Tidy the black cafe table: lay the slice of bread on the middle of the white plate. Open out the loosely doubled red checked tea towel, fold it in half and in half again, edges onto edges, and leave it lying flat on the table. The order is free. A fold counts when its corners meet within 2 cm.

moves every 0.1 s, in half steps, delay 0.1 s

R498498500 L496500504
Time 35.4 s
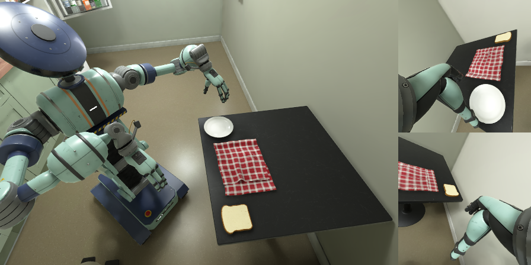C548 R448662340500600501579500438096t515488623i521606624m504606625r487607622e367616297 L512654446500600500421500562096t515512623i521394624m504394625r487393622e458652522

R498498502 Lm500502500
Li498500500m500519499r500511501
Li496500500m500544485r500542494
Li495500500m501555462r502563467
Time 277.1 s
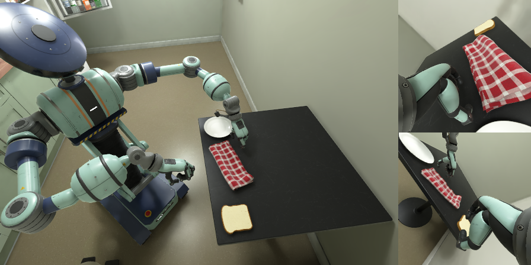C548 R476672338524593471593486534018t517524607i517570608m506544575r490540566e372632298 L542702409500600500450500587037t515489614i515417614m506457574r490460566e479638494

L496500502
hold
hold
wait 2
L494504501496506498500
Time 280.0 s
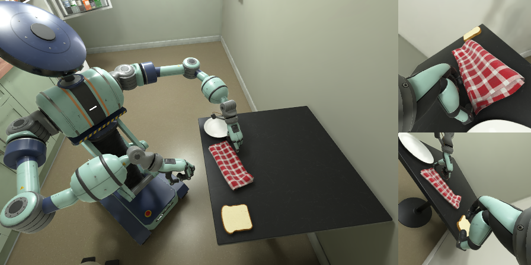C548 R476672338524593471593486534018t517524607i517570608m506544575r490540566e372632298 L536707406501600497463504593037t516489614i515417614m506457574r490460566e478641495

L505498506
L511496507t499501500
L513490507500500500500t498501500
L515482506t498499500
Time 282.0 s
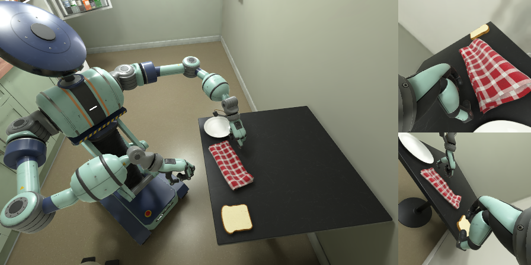C548 R476672338524593471593486534018t517524607i517570608m506544575r490540566e372632298 L539703408501600498454502589025t516481607i516425608m506457574r490460566e478639496

L477498496504476500500t500499499i500502499m500500498r500500499
L477502496502476502500t499505500i500502500m499500500r500500501
L479504496502476502500t500502500i501505500
L482508498502480502500t501497500i501504500m500500501r500500501
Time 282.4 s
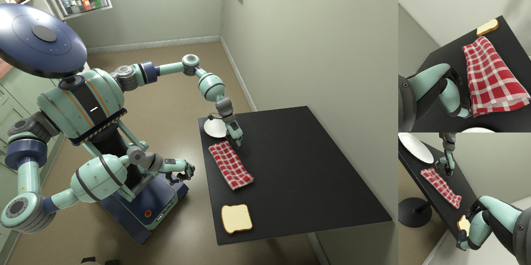C548 R476672338524593471593486534018t517524607i517570608m506544575r490540566e372632298 L535703407500600500439500579019t516477606i517430607m506457573r490460565e478637497

L484508498500484502500i500503500
L488506499500488502500t501496500
L492504501500492502500t500496500
L494502501500496500500t500499500i501502499m500500499r500500499
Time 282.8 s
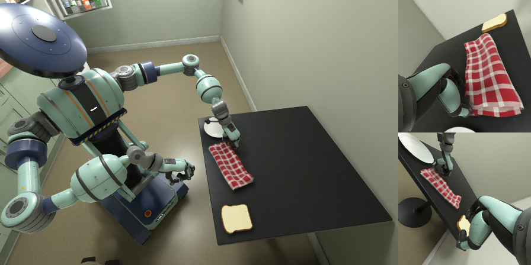C548 R476672338524593471593486534018t517524607i517570608m506544575r490540566e372632298 L532705406499600501429498571014t517474606i517434608m506457574r490460566e478637497

Lt500501500i500501500m500499500
Lt500501500
Lt500499500i499499500m500500501
Lt500498500
L496498502500498500500t500501500i500498500
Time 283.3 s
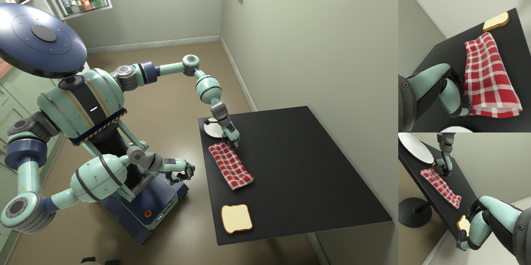C548 R476672338524593471593486534018t517524607i517570608m506544575r490540566e372632298 L531705406499600501428498570012t517473606i517435608m506456574r490460566e478638497

L500500502500486500500t500501500
L502504502500478498500
L500510500500482498500
L498512500500492500500r500500501
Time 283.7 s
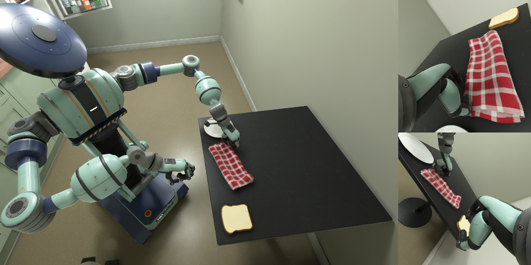C548 R476672338524593471593486534018t517524607i517570608m506544575r490540566e372632298 L532706406499600501421499562013t517473606i517433608m506456575r490460566e478638496

L496512502500500500500
L496510502500504500500
L496508502500504500500
L496508500500504500500
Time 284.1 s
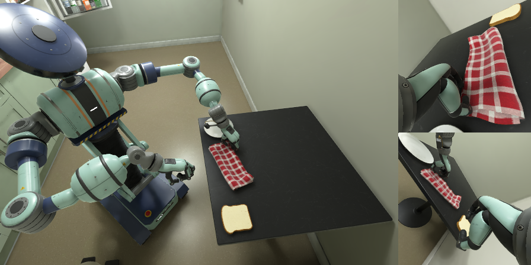C548 R476672338524593471593486534018t517524607i517570608m506544575r490540566e372632298 L532709406499600501421499562013t517473606i517433608m506456575r490460566e478639496

L496508500
L496508502500502498500
L496508502
L496508502500500500500
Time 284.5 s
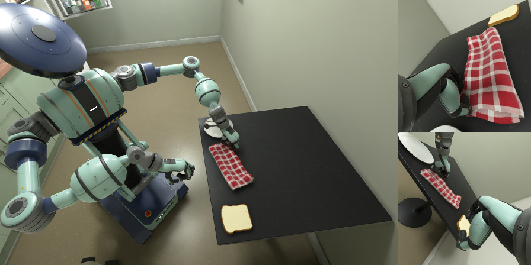C548 R476672338524593471593486534018t517524607i517570608m506544575r490540566e372632298 L532709406500600500422500563013t517473606i518433607m506456575r490460566e478639496

hold
Lt500501501
Li499499501
L498508502504500504500t500501502
L498508502507502507500t500503502i499497501
L496508504505506506500
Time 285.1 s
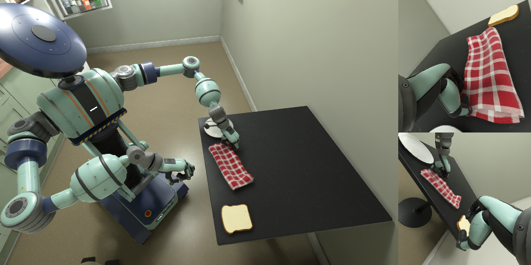C548 R476672338524593471593486534018t517524607i517570608m506544575r490540566e372632298 L532709406499600501422499563013t517473606i517433607m506456575r490460566e478639495

L495510507502512502500t500503501i499496501
L495510509500514502500t500505501i499494502
L495510509500512502500
L495510509502512502500t499507501i498493502
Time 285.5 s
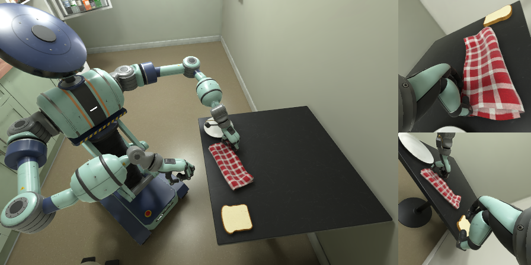C548 R476672338524593471593486534018t517524607i517570608m506544575r490540566e372632298 L531709406497600503427496568016t518474606i517431607m506456575r490460566e478639495

L495510509502510502500t499506501i499493502
L495510509502506502500t498506501i498493502
hold
Li499497502
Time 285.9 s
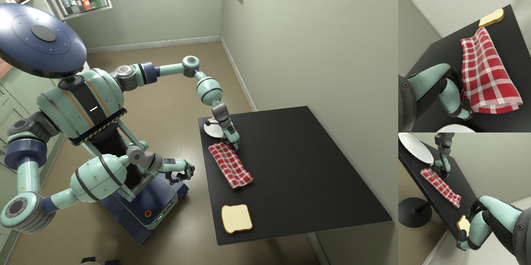C548 R476672338524593471593486534018t517524607i517570608m506544575r490540566e372632298 L531709407497600503431496573023t517480606i517428607m506456575r490460566e478639496

Lt500498499i500502500m500500498r500500498
L498510504502502502500t500495499i500505500m500500497r500500497
L499510506502508502500m500500497e508498479
L497508508502514500500i500503500m500500497r500500497
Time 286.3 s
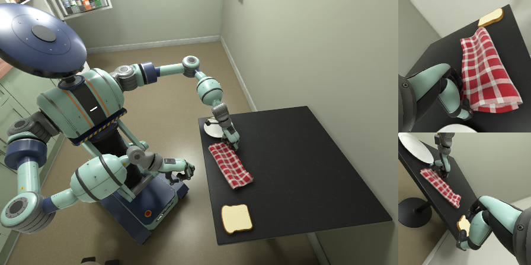C548 R476672338524593471593486534018t517524607i517570608m506544575r490540566e372632298 L531709407497600503433495574020t516478606i517431606m506456572r490460564e478639496

L499506508502518500500t500497500i500502501m500500497r500500497
L499506508500518502500t500499500i500501501m500500497
L499500506502512504500m500500497r500500497
L498494504504504504500t500500501r500499498
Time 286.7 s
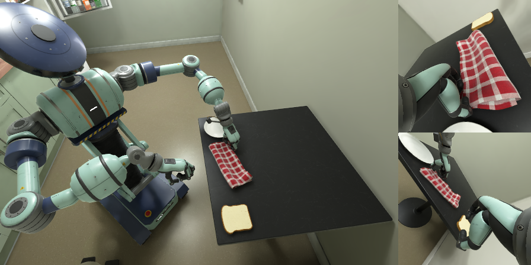C548 R476672338524593471593486534018t517524607i517570608m506544575r490540566e372632298 L532709408497600504442495581016t517475605i517433606m506456569r490460561e478638496

L498490502504502502500m500500501r500499500
L498486502504500502500i500500501r500500502
L498480502m500500503r500500503
L502476502500500500500
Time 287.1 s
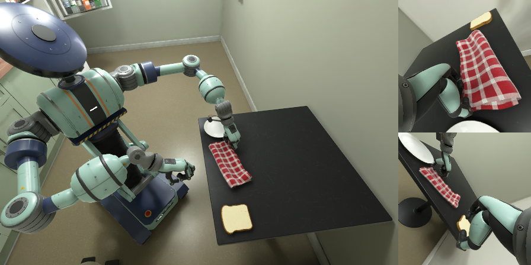C548 R476672338524593471593486534018t517524607i517570608m506544575r490540566e372632298 L532707409495600507442491581016t517475606i517433607m506456569r490459561e478637495

L511474505498500498500t500503500i499495500m500500505r500501505
L515476506498500498500r500501504
L509486505498500498500
hold
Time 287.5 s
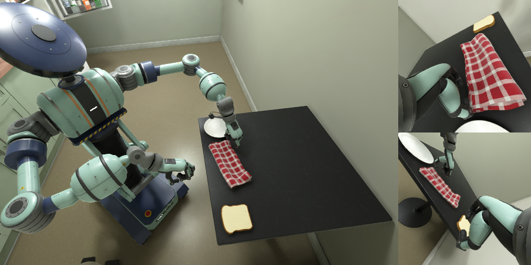C548 R476672338524593471593486534018t517524607i517570608m506544575r490540566e372632298 L534703409496600506443493582021t517478606i517428607m506457574r490460566e478636496

hold
L502488504498506498500
L511482505498510498500
L517490508496514498500
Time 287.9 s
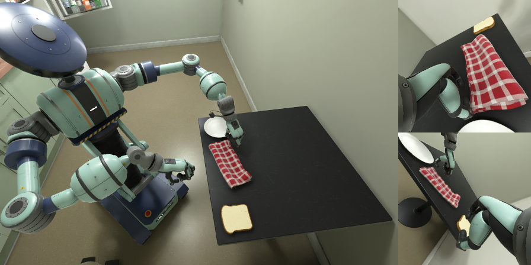C548 R476672338524593471593486534018t517524607i517570608m506544575r490540566e372632298 L535701410497600505445495583021t517478606i517428607m506456574r490460566e478636496

L519502508496518498500
L521510510496518498500
L521512508494518499500
L517512510494516497500
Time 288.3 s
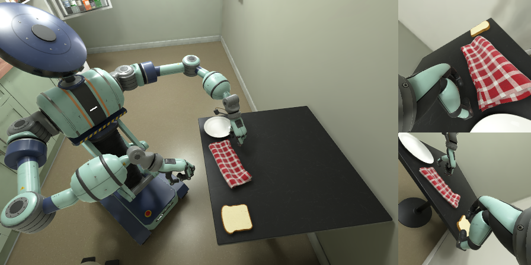C548 R476672338524593471593486534018t517524607i517570608m506544575r490540566e372632298 L540702411499600502455497590021t517478606i517428607m506456574r490460566e478637495

L513508509496512496500
hold
L500500502500502500500
hold
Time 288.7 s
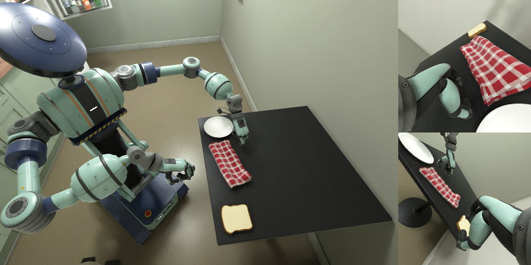C548 R476672338524593471593486534018t517524607i517570608m506544575r490540566e372632298 L543704412500600500462501593021t517478606i517428607m506456574r490460566e479639494

L496498500
Rt500498500i500502500 L496494498t500502500i500498500
R494498501t499495500i499505500 L499478486498506500500t499505500i499495500
R490498501t498492501i498508500 L499462468498514498500t498509504i498492504
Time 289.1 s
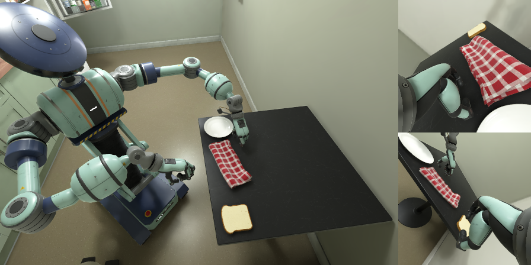C548 R476672338524593471593486534020t517523607i517571608m506544575r490540566e372632298 L543703412500600500463500593023t517479606i517427607m506456574r490460566e479639494

R486498499t498490505i498510505 L494450444496518496500t498511510i499493508
R482500498t499489510i499509509 L490446423496518496500t500505508i500499503
R480500498t499489513i499511514 L484458409495516494500t501496496i501504496e521496417
R480498498t500490512i500508512 L478474402495512492500t501493492e521498411
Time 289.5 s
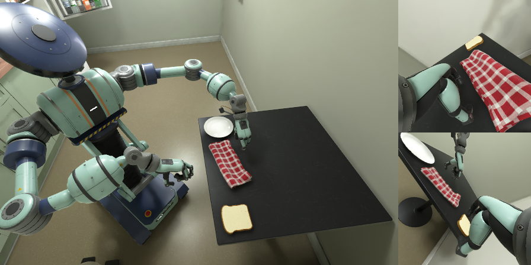C548 R473672338524593471593486534038t515510615i515583615m506544575r490540566e370632297 L542693398502600496475504597036t515489615i516421613m506456574r490460566e481638487

R480498498t502491507i500508507 L473486398495508492500e515502412
R480498498i500506503 L471490396493506493500
R480500498t500497501 L469494397493506493500
R480498498t499497500 L469494397495506492500
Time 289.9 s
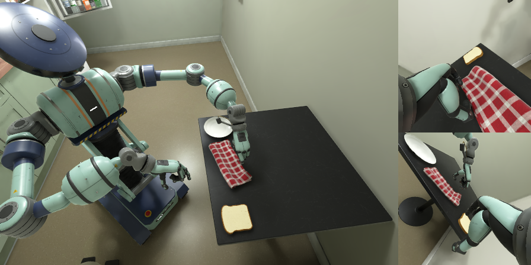C548 R469672337524593471593486534054t517500624i515595625m506544575r490540566e367632295 L538690375507599492482509598027t516482607i516424608m506456574r490460566e484637473

R482498498 L469494399495504492500
R482500498 L469492399493504493500e497508394
R480500498 L469496399493506493500e489508393
R480498498 L471500398495506490500
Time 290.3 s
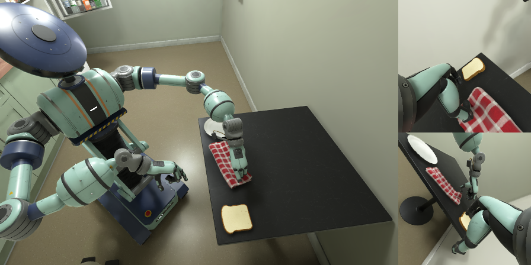C548 R466672336524593471593486534057t515498624i515595626m506544575r490540566e363633294 L533689352511599488486513598027t516482607i516424608m506456574r490460566e485637456

R484498500 L474514404493504489500
R488500499 L479530414493504487500
R492500501 L485544431495504486500
R494498503 L491546449495502486500
